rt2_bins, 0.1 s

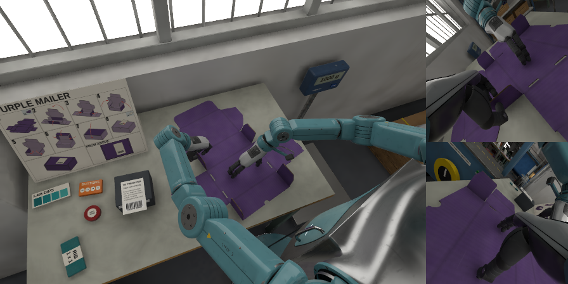R 426 -12 15, 2 2 -100, 18 98 2, 96, tips 15 -9 122, 21 106 124, 4 106 125. L 564 113 44, 0 0 -100, 2 100 0, 7, tips 17 -30 106, 18 -62 108, 6 -43 74. Base. Camera 194 362 881, 40 -34 -85, -58 -81 5

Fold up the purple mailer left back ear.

0 128 128 128 128 128 128 29 128 128 128 128 128 128 128 128 128 128 128 128 128 128 128 247 128 127 128 128 130 128 128 128 128 128 128 128
